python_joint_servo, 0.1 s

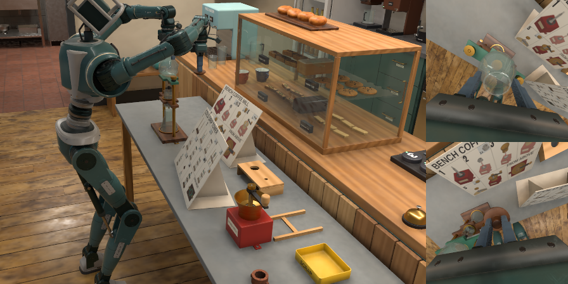R joints 120 25 -104 79 116 -94 68, 502 -122 406, 0 0 -100, -29 -96 0, 20. L joints 121 28 -97 94 -62 96 -100, 433 91 422, 0 0 -100, 24 -97 0, 66. Torso joints 430. Base. Camera -421 -1993 982, 43 80 -42, 89 -46 3
right.servo_j([2.089, 0.441, -1.821, 1.384, 2.028, -1.647, 1.195])
right.gripper.move(0.020)
left.servo_j([2.115, 0.481, -1.696, 1.632, -1.084, 1.670, -1.753])
left.gripper.move(0.066)
torso.move(0.430)
base.move(0.000, 0.000, 0.000)

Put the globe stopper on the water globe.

right.gripper.move(0.012)
left.gripper.move(0.069)
